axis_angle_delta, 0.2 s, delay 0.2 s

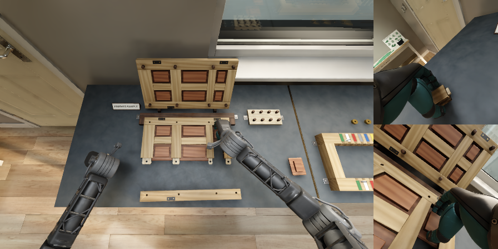R 465 -154 32, 2 0 -100, 100 -1 2, 43, tips 14 14 124, 23 73 125, 7 73 125, -10 43 56. L 331 382 30, 1 3 -100, -28 -96 -3, 48, tips 15 -15 124, 24 -78 126, 6 -78 125, -10 -40 66. Base. Head 0 69. Camera 216 0 785, 36 0 -93, 0 -100 0

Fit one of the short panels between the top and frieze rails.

right position: 0.6 0.1 0.0; rotation: 0.24 -0.97 -0.11 0.3; gripper: 2.8; thumb: 0.4 1.5 -0.2; index: 0.0 -0.5 -0.1; middle: -0.1 -0.6 -0.2; ring: 0.0 0.0 0.0
left position: 0.1 0.1 0.0; gripper: 4.7; thumb: 0.0 0.1 0.0; index: 0.0 0.0 0.0; middle: -0.1 0.0 0.0; ring: 0.0 0.0 0.0
base: 0.0 0.0 0.0
head: 0.1 0.0
